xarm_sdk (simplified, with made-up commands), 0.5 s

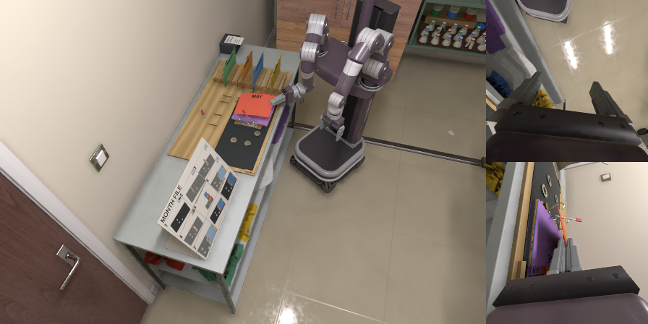R 447 -142 85, 96 -25 -11, 11 1 99, 5. L 403 229 113, 0 0 -100, 0 100 0, 94. Base. Camera 1416 864 1482, -34 -47 -81, -75 65 -6
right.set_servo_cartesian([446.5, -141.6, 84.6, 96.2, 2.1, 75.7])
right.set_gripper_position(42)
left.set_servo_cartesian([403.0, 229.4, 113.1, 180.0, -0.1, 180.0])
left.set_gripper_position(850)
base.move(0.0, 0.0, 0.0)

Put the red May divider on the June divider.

right.set_servo_cartesian([467.5, -135.7, 93.6, 96.2, 2.2, 76.2])
right.set_gripper_position(0)
left.set_servo_cartesian([403.0, 229.6, 113.0, 179.9, -0.1, 180.0])
base.move(0.2, 0.1, 0.0)
